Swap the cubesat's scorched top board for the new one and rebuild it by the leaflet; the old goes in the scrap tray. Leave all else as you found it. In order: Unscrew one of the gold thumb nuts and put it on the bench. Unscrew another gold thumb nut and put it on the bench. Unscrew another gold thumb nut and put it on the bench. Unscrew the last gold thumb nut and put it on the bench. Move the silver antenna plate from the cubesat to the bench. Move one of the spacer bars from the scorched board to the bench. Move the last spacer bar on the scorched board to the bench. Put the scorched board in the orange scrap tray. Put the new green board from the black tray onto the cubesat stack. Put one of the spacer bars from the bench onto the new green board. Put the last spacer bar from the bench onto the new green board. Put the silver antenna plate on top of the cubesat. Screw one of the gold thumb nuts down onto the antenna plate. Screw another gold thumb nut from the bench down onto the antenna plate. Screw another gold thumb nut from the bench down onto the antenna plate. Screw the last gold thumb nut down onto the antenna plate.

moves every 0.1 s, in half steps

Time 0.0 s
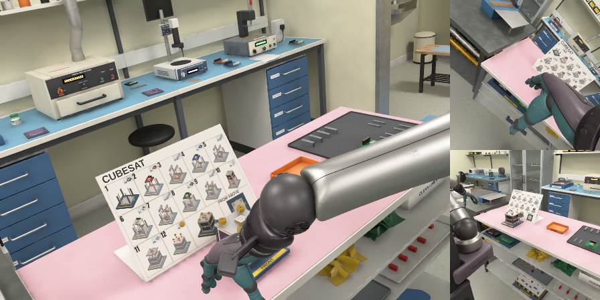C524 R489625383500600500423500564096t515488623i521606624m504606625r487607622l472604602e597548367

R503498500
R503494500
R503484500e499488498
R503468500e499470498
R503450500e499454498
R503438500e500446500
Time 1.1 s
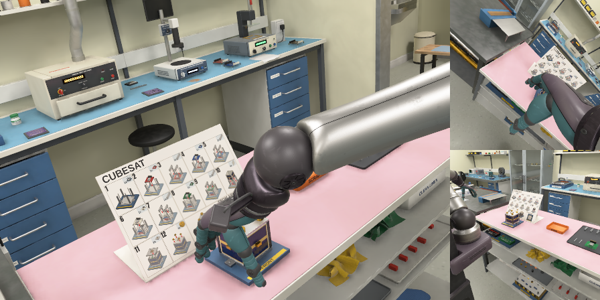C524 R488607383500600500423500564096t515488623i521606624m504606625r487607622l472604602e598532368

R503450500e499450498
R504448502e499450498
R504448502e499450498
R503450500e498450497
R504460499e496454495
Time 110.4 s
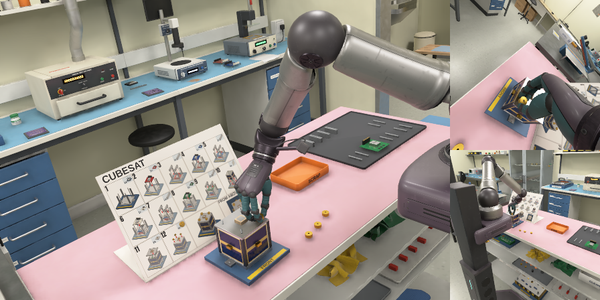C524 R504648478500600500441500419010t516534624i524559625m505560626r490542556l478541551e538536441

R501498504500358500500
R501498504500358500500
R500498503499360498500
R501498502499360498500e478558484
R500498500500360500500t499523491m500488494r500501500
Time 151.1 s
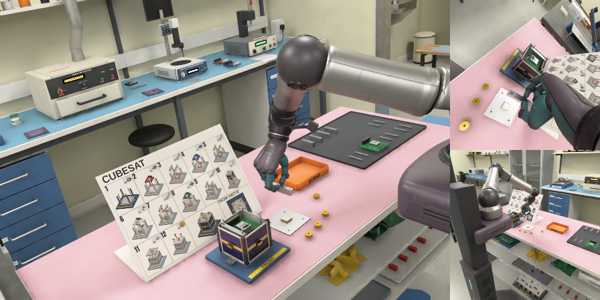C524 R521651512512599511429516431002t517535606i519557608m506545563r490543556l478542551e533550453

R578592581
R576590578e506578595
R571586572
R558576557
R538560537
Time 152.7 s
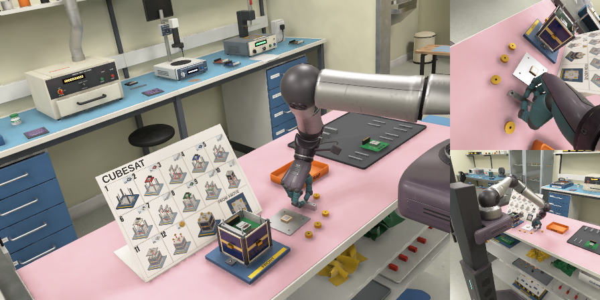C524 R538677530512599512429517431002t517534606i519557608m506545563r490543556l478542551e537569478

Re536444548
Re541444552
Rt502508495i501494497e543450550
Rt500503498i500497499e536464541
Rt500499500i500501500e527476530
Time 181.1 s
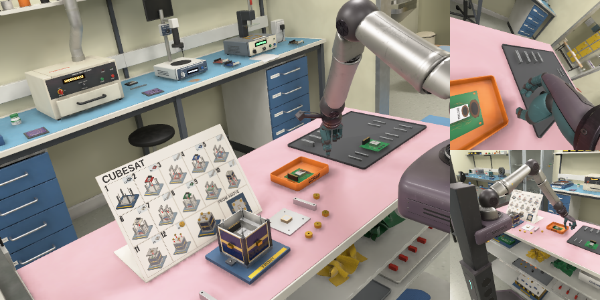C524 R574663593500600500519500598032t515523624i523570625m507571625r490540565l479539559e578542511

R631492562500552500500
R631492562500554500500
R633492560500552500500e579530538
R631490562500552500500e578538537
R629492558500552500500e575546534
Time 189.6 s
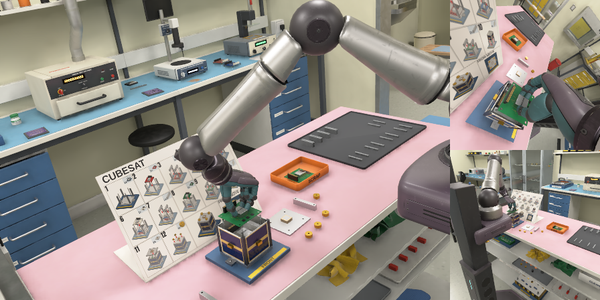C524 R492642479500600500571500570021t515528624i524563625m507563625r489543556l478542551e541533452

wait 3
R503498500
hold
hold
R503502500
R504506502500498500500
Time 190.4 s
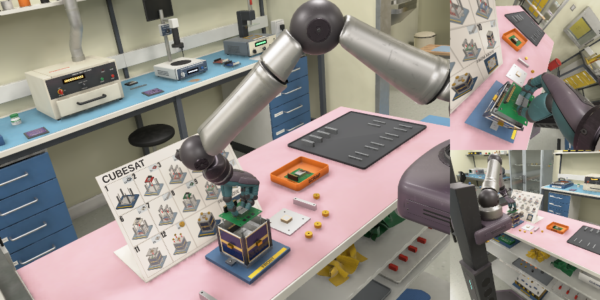C524 R492643479500600500571500570021t515528624i524563625m507563625r489543556l478542551e541533452

R504508502497498500500
R504508502
R504508502
R503508500
R504508499
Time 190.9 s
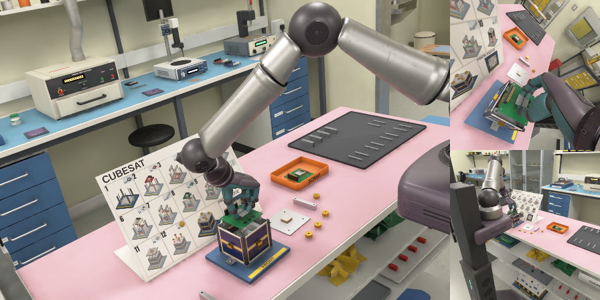C524 R492645479500600499571501571021t515528624i524563625m507563625r489543556l478542551e541534452

R504508499
hold
R503502500
hold
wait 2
R503506500
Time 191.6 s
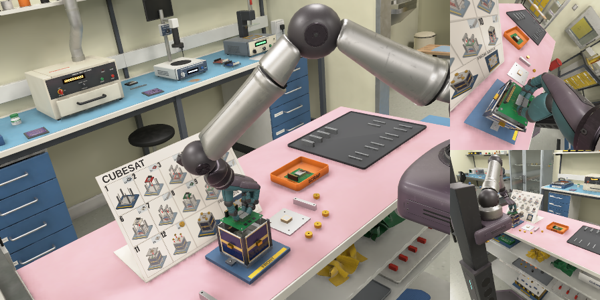C524 R492646479500600499571501571021t515528624i524563625m507563625r489543556l478542551e540535452

R503516500
R504524499
R504528499
R503528500
R503528500
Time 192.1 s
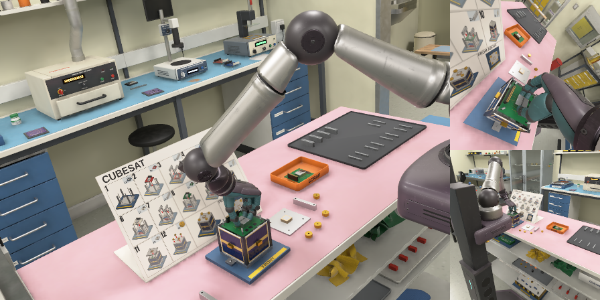C524 R492651479500600499571501571021t515528624i524563625m507563625r489543556l478542551e538538452

R502522499
R502516499t502522493m499491497
hold
hold
R504500499
hold
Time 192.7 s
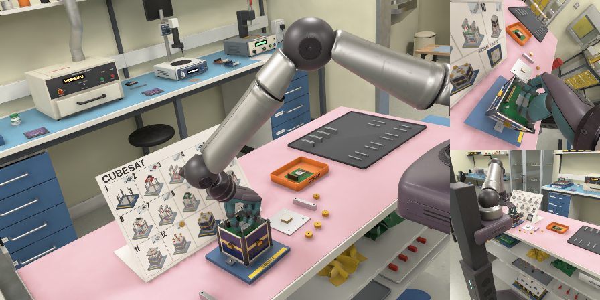C524 R492654479500600499571501571021t515528624i524563625m506563625r489543556l478542551e537540452

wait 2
Rt501511497i499495498m500495498
R503500500500498500500t499500500i500499500m500499500
Rt500498500i500502500m500502500
R503498500500500500500t500496500i500504500m500504500
R502486499t500495500i500506500m500508500r500499502l500499501
R502470499i500506500r501496503l500500503e509484506
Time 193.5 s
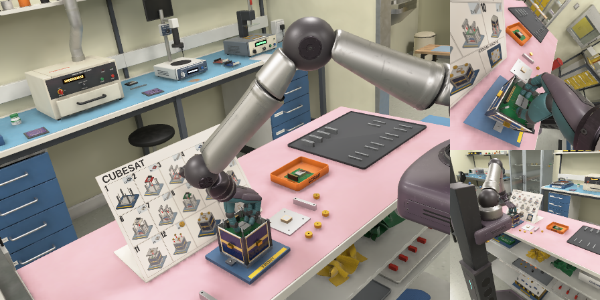C524 R492654479500600499571501571031t515522624i524568625m506569626r490542557l478541552e537540452

R502452499t500499500i500503500m500504500r500499505l500499503
R501442494i500501500r500499504l501498506
R488446471m500499500r500502505
R471458442502500499500t500501500r500499505l500500503
R454472409r500499504l500500502
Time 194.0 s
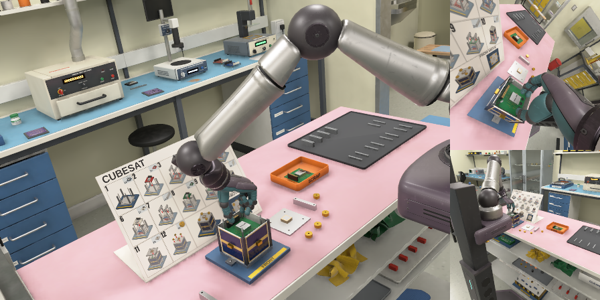C524 R489643474500600499571500571033t515522624i524571625m506571626r490541564l478540558e540535451

R443482390503500498500
R438492381
R440504383503502498500l501500501e466572441
R448536397e463590448
R457570412503502498500e464612452
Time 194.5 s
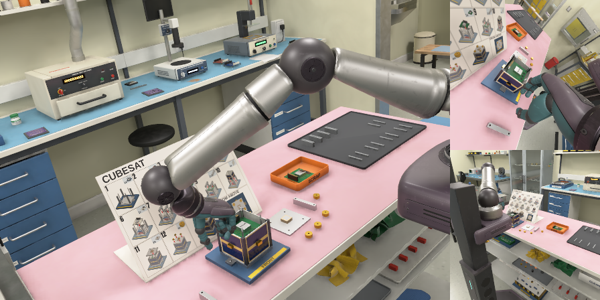C524 R476645450502600501571497570033t515523624i524571625m506571626r490540566l479539559e533547438

R464596429e466628455
R471604442503500500500e473634460
R480588457
R488562471
R495532484501500502500
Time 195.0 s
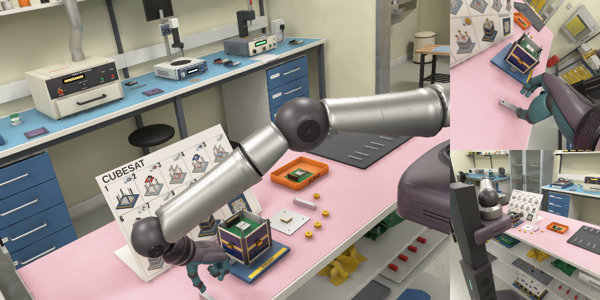C524 R470664439503600503572496570033t515523624i524570625m506571626r490540566l479539559e528571431

hold
R502502499
hold
hold
hold
R503508500500498500500t500505500i500496500m500494500
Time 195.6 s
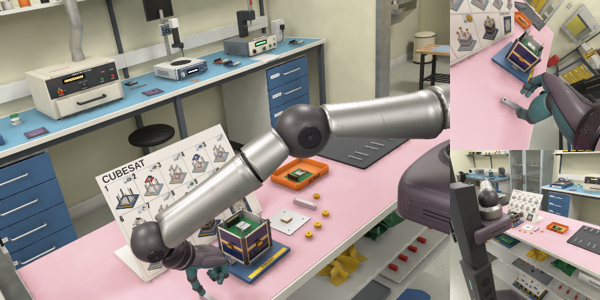C524 R470665439503600503572495570033t515523624i524570625m506570626r490540566l479539559e528574430

R503520498
R502532496t500505500i500496500
R502534496500498500500i500499500m500498499
R502532499t500507498i500497499m500497498r500500499l500500499
R503528500t500502499i500499500m500499499r500500501l500499500
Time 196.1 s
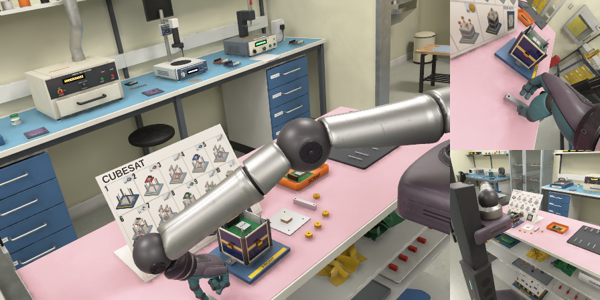C524 R470671438503600503571495571019t515531624i524565625m506563624r490540565l479539559e528581429

R504524499t501507498i500497499m500497499r500500499l500500499
R504518499t501509498i499495499m500496499r500500497l501500497
R504512499t501510498m500495499r500500497
Rt499494502i500502501m500503502r500500501l500500501
Rt499490503m500505502r500500502l500500502
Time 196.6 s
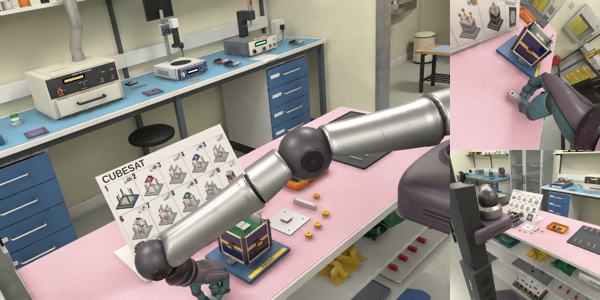C524 R470675438503600503570495571010t516536623i523562624m506561624r490540563l479539557e528585429

Rt499490502
Rt500496500m500502500r500500501l500500501
Rt500500499
Rt500507500i500496500m500494500
Rt500505500m500495500
Rt500504500i500495500m500495500
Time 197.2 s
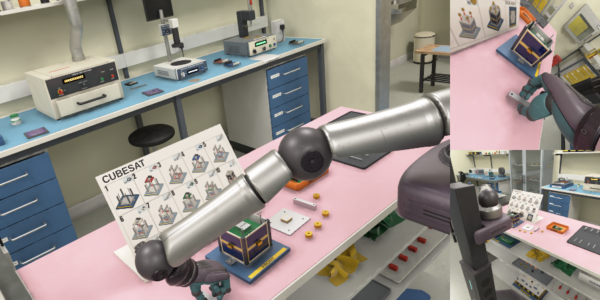C524 R470675438503600503570495571015t515532624i523562625m506561626r490540566l478539559e528585429

Rt500505500i500495500m500494500
Ri500495500
Rt500504500i500495500m500494500
Rt500502499i500499500m500498499
Rt501508498i499497499m499496498r500501499
Rt501514495i499495497m499494496r500500497l501500497
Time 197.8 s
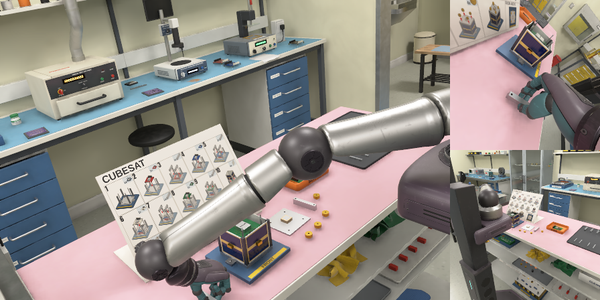C524 R470675438503600503570495571009t515534625i524558626m507557626r490540566l478539559e528585429

Rt502516494i499494497m499492496
R504492499r500500497
R504480499t501515495i499493498r500500497l501501498
R503464500l501501498
R504452502r500500497l500501498
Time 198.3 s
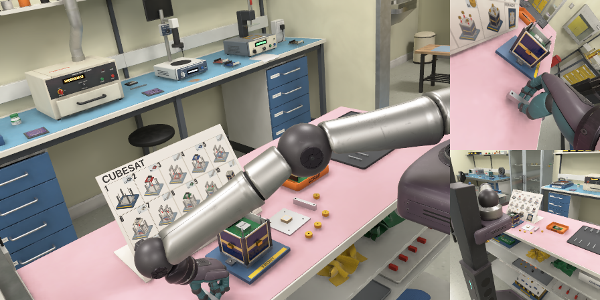C524 R470673438503600503570495571007t515535624i524558625m506557626r490540561l479540555e528582429

R510436513
R515414526r500501497l500500498
R521392542
R527376552r500501498l500501498
R534378565500502500500e525378544
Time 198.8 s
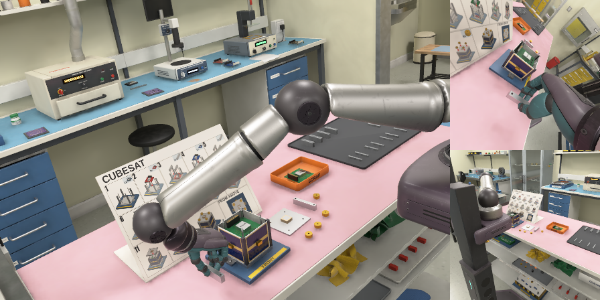C524 R472654444503600503570496571007t515535624i524557625m506557626r490541558l479540553e530561433

R539394578
R548420597r499501499l500501499
R555446614
R555468614
R549488598r500502499
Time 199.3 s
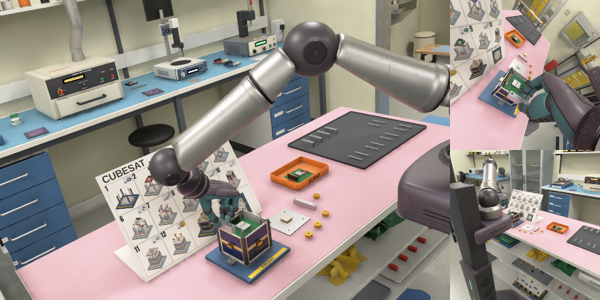C524 R480639462503600503571496570007t515535624i524557625m506557626r490542556l478542551e537539444

R533506568
R519520536
R510522513
hold
hold
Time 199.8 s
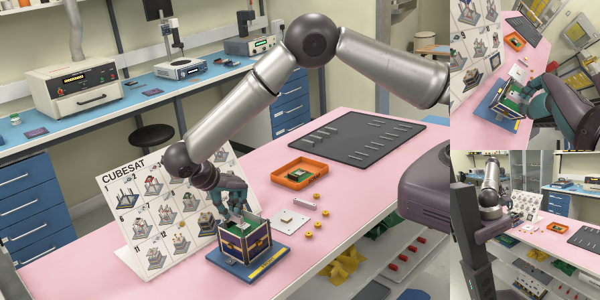C524 R486641474503600503571496570007t515535624i524557625m506557626r490543556l478542551e538538448

R503500500
hold
hold
R503502500
R503506498500498500500
R503510498
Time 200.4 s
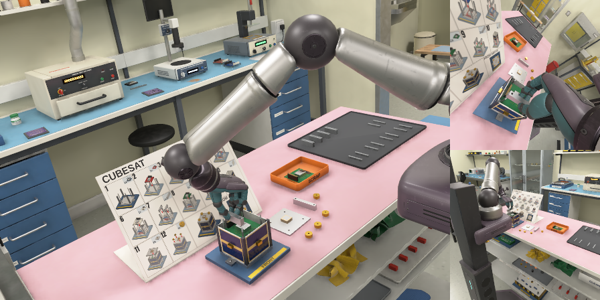C524 R486642474503600503571495570007t515535624i524557625m506557626r490543556l478542551e537539448

R502512499502496499500
R503510500
R503508500
R504508499
R504508499
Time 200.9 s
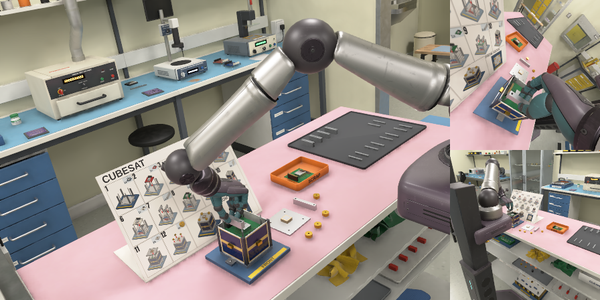C524 R486644474504600504570494572007t515535624i524557625m506557626r490543556l478542551e537540447

R503506500
Ri498492497
hold
hold
R504506499
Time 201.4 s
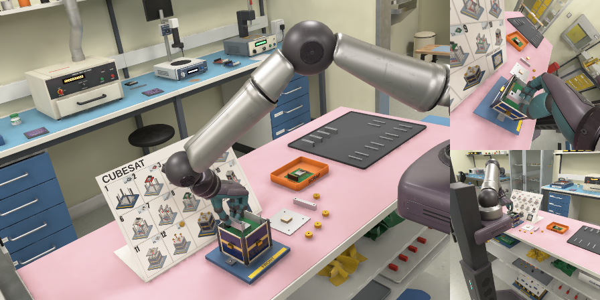C524 R486645474504600504570494572007t515535624i523557625m506557626r490543556l478542551e536541447

R504514499
R503520498
R502520499e492518506
R502518499
R503514500
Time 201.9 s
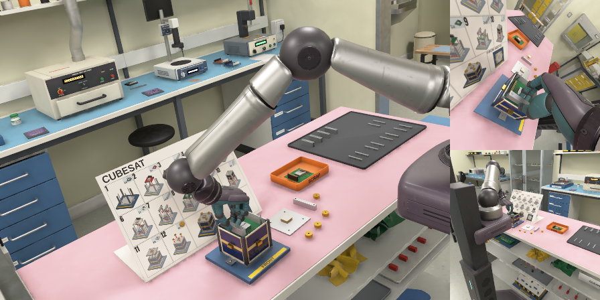C524 R486650474504600504570494572007t515535624i523557625m506557626r490543556l478542551e535544448

R503508500
hold
hold
Rt500511497i499494498m500494498
Rt500504499i500498499m500498499
Rt500499500i500501500m500501500
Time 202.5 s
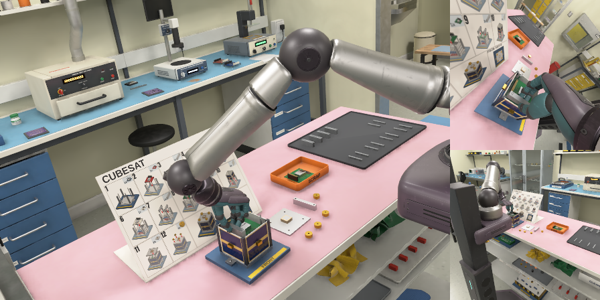C524 R486650474504600504570495572008t515534624i523557625m506557626r490543556l478542551e535544448

R504498499t500497500i500503500m500503500
R504488499t500495500i500505500m500505500
R504478499t500494500i500506500m500508499r500498504l501498503
R506468505t500496500m500505499r500499503l500499503
R515466514r500498507l500499504
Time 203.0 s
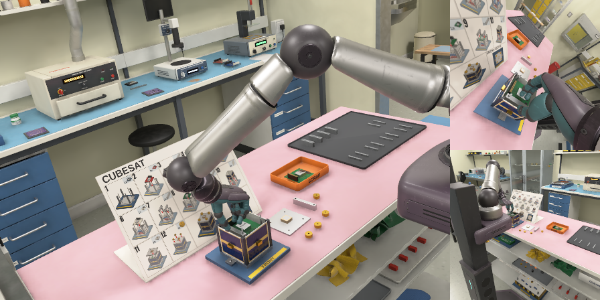C524 R486648474504600504570495572021t514528624i523564625m506565625r490542558l478541553e536542448

R536470535r500499504l500499502
R559476558t500501500l501498504
R580482580500502500500r500500502
R591484592r500500502l501499504e539446546
R596486598r500500502l500500502
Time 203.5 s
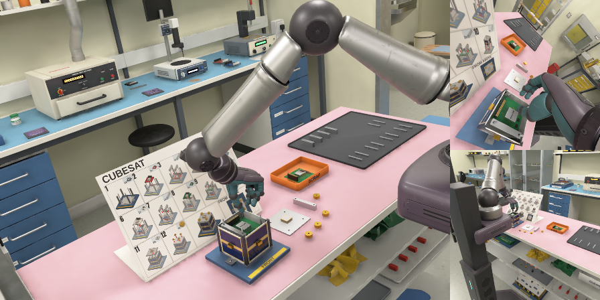C524 R498643486504600504570495571021t515529624i523565625m506565625r490541564l479539558e542532453

R597488600r500500502
R595500596500502500500
R592512593r500499501
R589536588
R586554585e506516548
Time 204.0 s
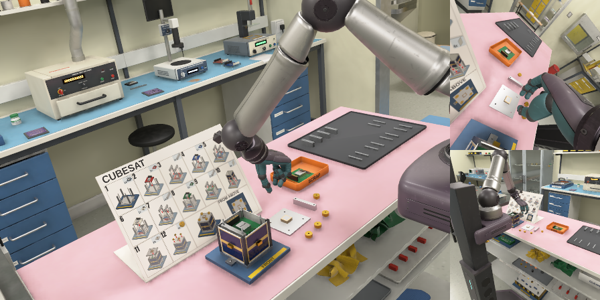C524 R517644507503600504571495571021t515529624i523565625m506565625r490540566l478539559e549525462

R584568582e500528553
R581574582
R578572577
R574568572500502500500
R558552557
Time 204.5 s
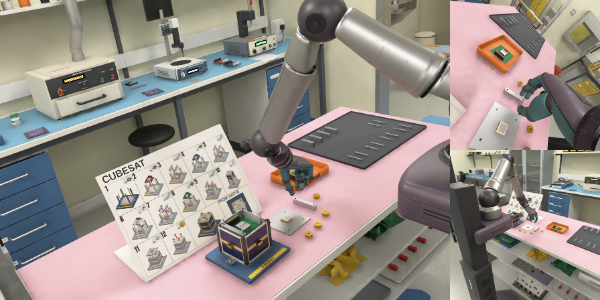C524 R534660524504600503571495570021t515529624i523565625m506565625r490540566l478539559e548533473

R543536540
R523518520
hold
R504500502
hold
hold
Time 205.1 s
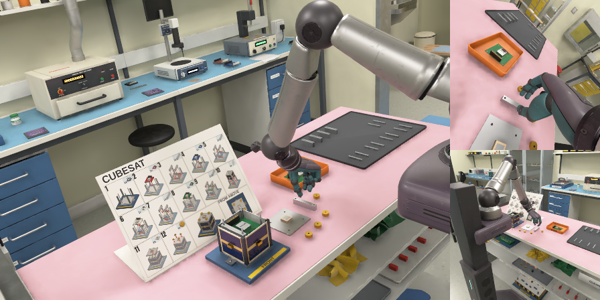C524 R539665530504600503571495570021t515529624i523565625m506565625r490540566l478539559e547536476

R503510500498498501500
R504520502
R504532502500496500500
R504534502
R504534502
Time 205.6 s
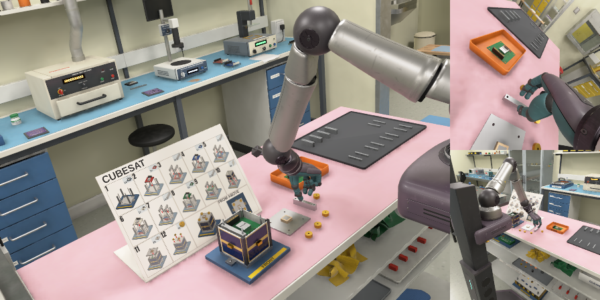C524 R539669530504600503570495571021t515529624i523565625m506565625r490540566l478539559e545540477

R504528502501498502500
R506524501
R503520500e497516510
Re500512510
hold
